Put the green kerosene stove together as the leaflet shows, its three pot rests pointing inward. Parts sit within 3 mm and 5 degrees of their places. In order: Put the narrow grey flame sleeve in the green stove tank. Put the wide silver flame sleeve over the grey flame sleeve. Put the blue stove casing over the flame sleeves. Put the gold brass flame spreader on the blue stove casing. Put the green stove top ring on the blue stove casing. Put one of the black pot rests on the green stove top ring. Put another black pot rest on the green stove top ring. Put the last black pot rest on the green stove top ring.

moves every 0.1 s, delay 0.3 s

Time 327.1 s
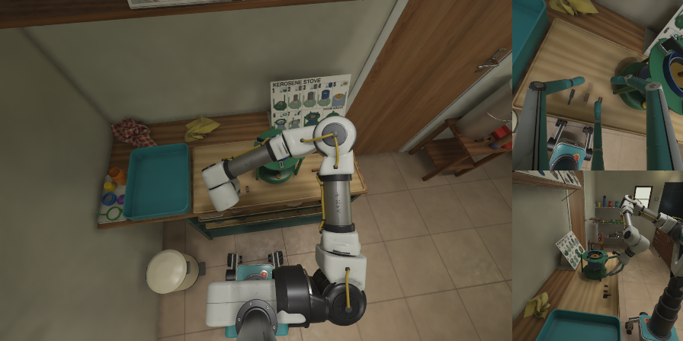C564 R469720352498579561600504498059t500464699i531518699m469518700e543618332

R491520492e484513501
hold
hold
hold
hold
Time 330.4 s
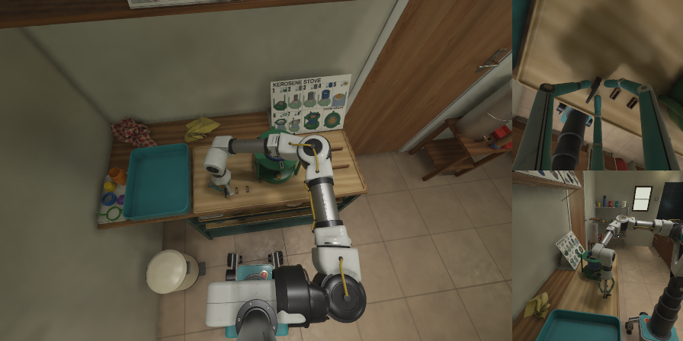C564 R459752350500600500599500514029t500479699i518511699m482510699e543650340

Rt500504499i495497499m505497499
Rt500498501i503502502m496502502
Rt500501501i500500501m500500501
Rt500503501i498499501m502499501
Rt500505500
Rt500505500i496498500m504498500
Rt500505500i496497500m504498500
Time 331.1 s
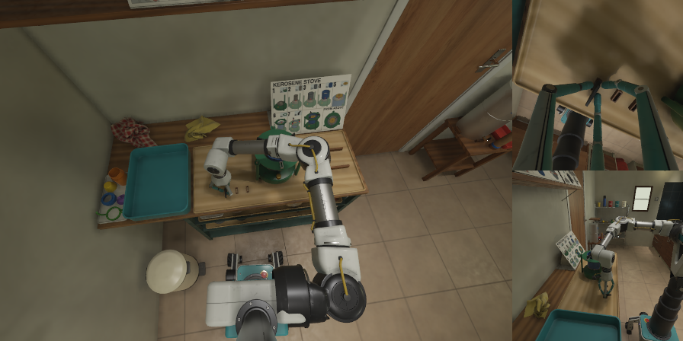C564 R459754350500600500599500514019t500484700i514508699m486508699e542652340

Rt500505500i496497500m504498500
Rt500500499i496497500m500499500
Rt500503499i498498499m501498499
Rt500509497i492494496m509494496
Rt500516495i485491493m517490493
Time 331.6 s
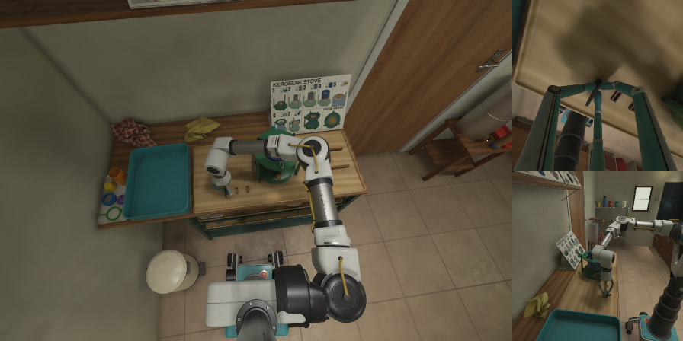C564 R459754350500600500599500514008t500489700i509506700m492506700e542652340

Rt500519493i482487491m519487491
Rm515488492
Rm515487492
Ri484487491
Ri484486491m514487492
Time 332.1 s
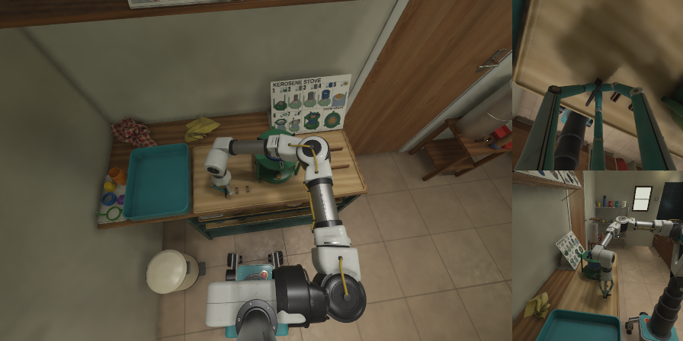C564 R459754350500600500599500514002t500491699i505505699m496505698e543652340

hold
R499498499
R499493499
R499487499i485486492m514486493
R499480499
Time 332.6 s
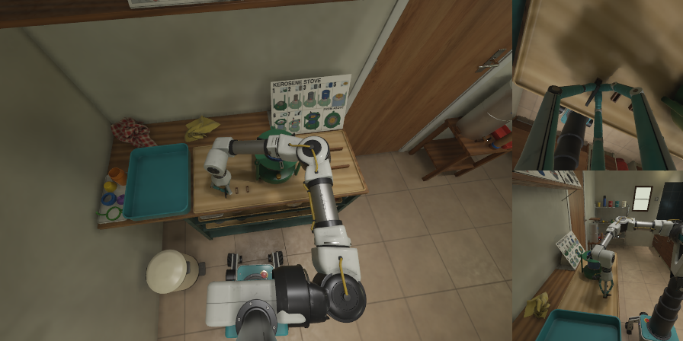C564 R459754350500600500599500514001t500491699i505504698m496504698e543652340

R500478499500502500500
R500483499500514500500i482488491m517488491
R500490499500529499500e499491499
R499496499500544499500e497492499
R498499499500552500500e497492499
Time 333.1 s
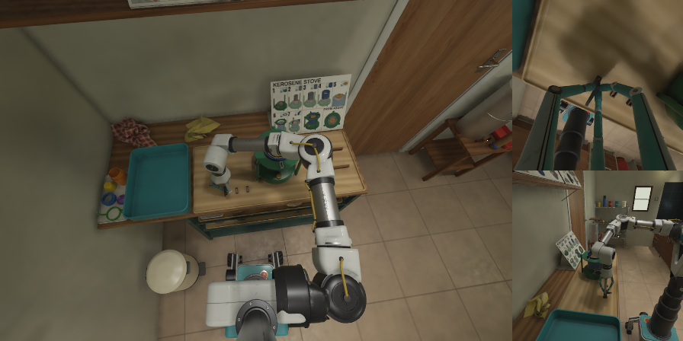C564 R459747350500600500600500509001t500491699i505504699m496504698e544648340

R499500499500556500500
R499499499500557500500
R499499498500558500500
R499499499501558500500
R499499499501558500500
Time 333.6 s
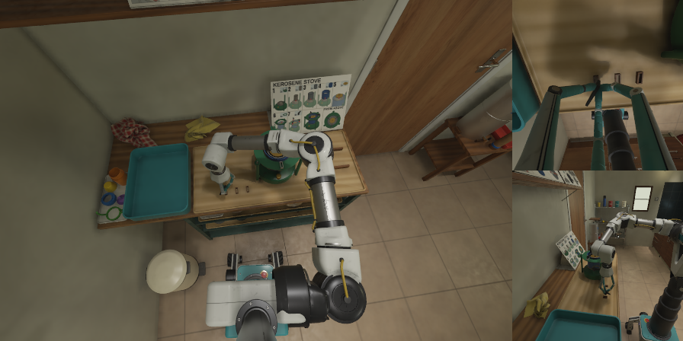C564 R459747350500600500579500439001t500491699i505504699m496504698e542645339

R499499499501557500500
R499499499500551500500
R501497499500544500500
R511490501500532502500
R522481503501523503500
